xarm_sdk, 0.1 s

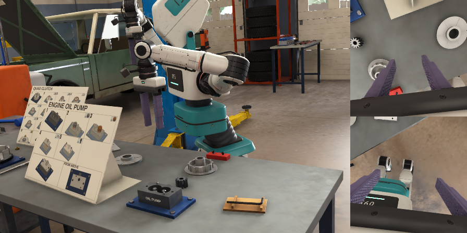R 280 -121 342, 0 0 -100, 0 -100 0, 128. L 364 369 168, -1 -1 -100, 34 -94 1, 60. Base. Camera 687 1588 493, -30 -92 -24, -94 33 -10
right.set_servo_cartesian([279.6, -121.5, 342.0, -179.9, 0.0, 0.0])
right.set_gripper_position(850)
left.set_servo_cartesian([363.8, 369.1, 168.2, 179.5, 0.6, 20.1])
left.set_gripper_position(397)
base.move(0.0, 0.0, 0.0)

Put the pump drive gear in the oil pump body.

right.set_servo_cartesian([279.5, -121.4, 341.8, -180.0, 0.0, 0.0])
left.set_servo_cartesian([362.3, 424.8, 140.1, 179.7, -0.1, 33.3])
base.move(-0.2, -0.1, 0.0)
